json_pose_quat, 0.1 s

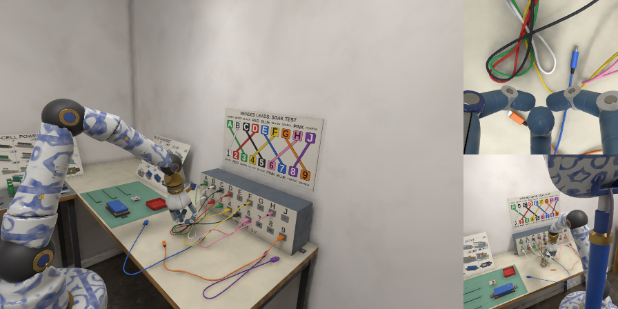R 512 17 74, 21 2 -98, -26 -96 -7, 18, tips 0 -15 133, 13 8 133, 18 -10 95. Base. Camera 30 -677 561, 70 67 -24, 70 -71 6
{"arm": {"position": [0.512, 0.017, 0.074], "rotation": [0.023, -0.985, 0.132, -0.105], "gripper": 0.018, "thumb": [0.000, -0.015, 0.133], "index": [0.013, 0.008, 0.133], "middle": [0.018, -0.010, 0.095]}, "base": [0.000, 0.000, 0.000]}

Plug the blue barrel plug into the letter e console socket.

{"arm": {"position": [0.523, -0.018, 0.074], "rotation": [0.016, -0.981, 0.162, -0.108]}}
